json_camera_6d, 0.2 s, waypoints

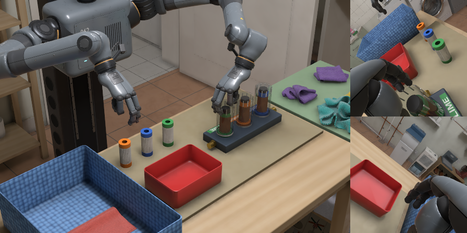R -147 -9 1716, 0 85 53, 65 40 -65, 66, tips 17 5 124, 27 87 125, 6 88 124, -13 40 67. L 168 -38 1913, 1 84 54, 69 -40 60, 68, tips 17 -4 123, 27 -88 125, 6 -89 124, -13 -40 66. Base. Camera 1990, -1 -84 -54
{"right": {"position": [-0.147, -0.009, 1.716], "rotation": [0.762, -0.348, 0.545, 0.647, 0.404, -0.647], "gripper": 0.066, "thumb": [0.017, 0.005, 0.124], "index": [0.027, 0.087, 0.125], "middle": [0.006, 0.088, 0.124], "ring": [-0.013, 0.040, 0.067]}, "left": {"position": [0.168, -0.038, 1.913], "rotation": [-0.723, -0.370, 0.583, 0.690, -0.397, 0.605], "gripper": 0.068, "thumb": [0.017, -0.004, 0.123], "index": [0.027, -0.088, 0.125], "middle": [0.006, -0.089, 0.124], "ring": [-0.013, -0.040, 0.066]}, "base": [0.000, 0.000, 0.000]}

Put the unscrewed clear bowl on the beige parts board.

{"right": {"position": [-0.148, -0.008, 1.716], "rotation": [0.762, -0.349, 0.545, 0.647, 0.405, -0.646], "gripper": 0.066, "thumb": [0.017, 0.005, 0.124], "index": [0.027, 0.088, 0.125], "middle": [0.006, 0.088, 0.125], "ring": [-0.013, 0.040, 0.067]}, "left": {"position": [0.168, -0.037, 1.913], "rotation": [-0.354, -0.506, 0.786, 0.935, -0.202, 0.291], "gripper": 0.068, "thumb": [0.017, -0.004, 0.124], "index": [0.028, -0.089, 0.125], "middle": [0.006, -0.089, 0.124], "ring": [-0.013, -0.040, 0.066]}, "base": [0.000, 0.000, 0.000]}
